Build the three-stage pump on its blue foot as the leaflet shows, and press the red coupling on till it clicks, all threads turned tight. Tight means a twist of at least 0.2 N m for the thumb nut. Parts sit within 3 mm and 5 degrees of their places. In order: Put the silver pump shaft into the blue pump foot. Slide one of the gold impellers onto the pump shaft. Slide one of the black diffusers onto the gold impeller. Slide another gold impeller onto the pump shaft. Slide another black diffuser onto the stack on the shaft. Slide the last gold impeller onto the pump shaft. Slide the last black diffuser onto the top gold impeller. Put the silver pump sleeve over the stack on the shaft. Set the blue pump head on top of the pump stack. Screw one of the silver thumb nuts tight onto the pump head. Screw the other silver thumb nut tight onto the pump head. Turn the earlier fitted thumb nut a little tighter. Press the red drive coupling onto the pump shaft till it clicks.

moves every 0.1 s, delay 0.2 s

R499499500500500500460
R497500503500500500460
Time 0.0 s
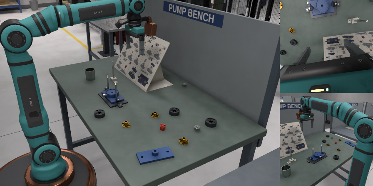C528 R498615578500600500443500582110

R493502507500501500460
R485506515500501500460
R475511525500502500476
R468515534500502500500
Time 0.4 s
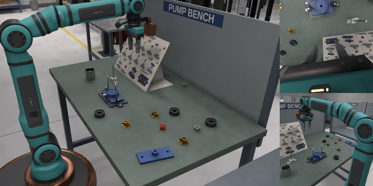C528 R497616580500600500443500582046

R463517540500503500500
R462518542501503500500
R461519543501503500500
R461519543501503500500
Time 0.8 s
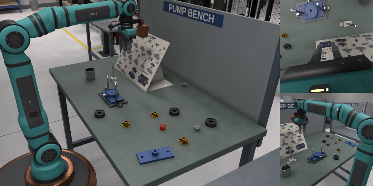C528 R486622592500600499446501584032

R461519543501503500500
R463520540501503500500
R467522536501503500500
R475522527
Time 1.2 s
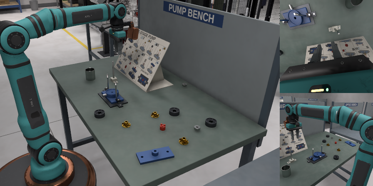C528 R473629607500600500449501586032

R486521515
R494514505
R498507500
hold
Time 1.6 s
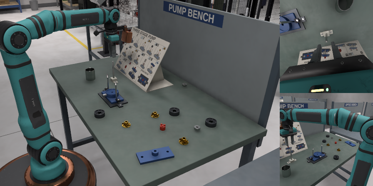C528 R465637616501600500450500587032

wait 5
R499498499
hold
hold
hold
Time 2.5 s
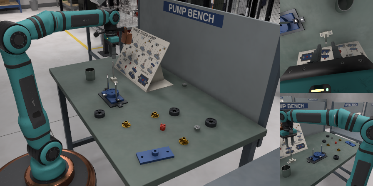C528 R465638616500600500450500587032

R500506499500501500500
R501514498
R501526498
R501535499499500500500
R500541499
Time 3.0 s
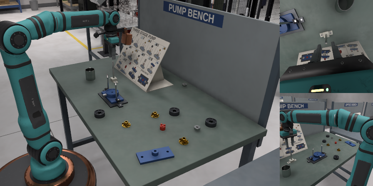C528 R465640616500600500451500587032

R499542499
R499535499
R499526499501500500500
R499515499
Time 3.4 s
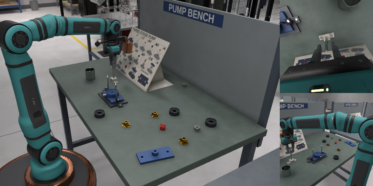C528 R465653616500600499451501587032

hold
hold
R500498499500500500468
hold
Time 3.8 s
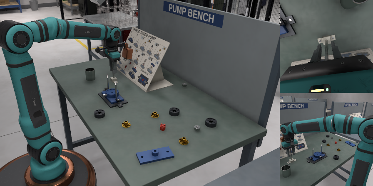C528 R465661616500600500451500587032

hold
hold
hold
hold
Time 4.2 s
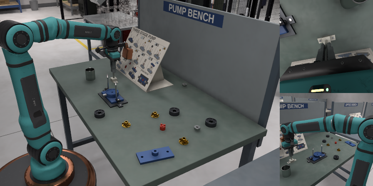C528 R465661616500600500451500587009

R499492499
R499484499
R499469496
R500458491
R501452479
R501455467
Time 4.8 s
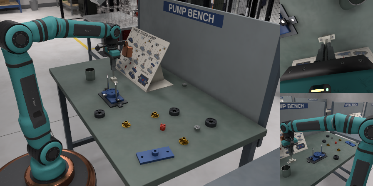C528 R465656616500600500451500587009

R502466454
R502477445
R502486440
R502490438
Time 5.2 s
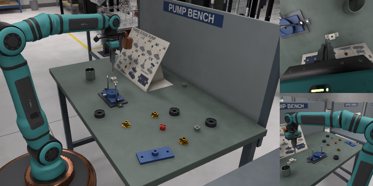C528 R466641606500600500451500587009

R502492437
R503493438
R502499439
R502507442
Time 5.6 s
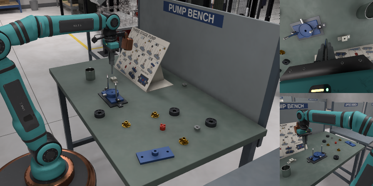C528 R467637585500600501451499587009

R502520453
R501531467
R501532482
R500525491
